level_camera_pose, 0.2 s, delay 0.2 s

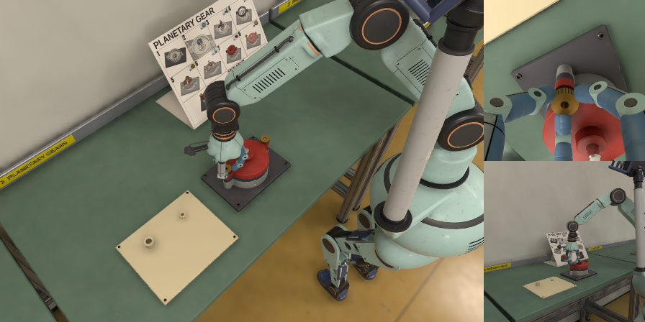R -46 867 600, 0 100 0, 21 0 98, 22, tips 0 -18 146, 17 9 146, -17 8 146. Base. Camera 969, 0 81 58, 100 1 0
R489717400500600500521500598022t500500500i500500500m500500500 B500500500

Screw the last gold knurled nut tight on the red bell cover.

R489717400500600500591500541007t500515494i483490490m516490491
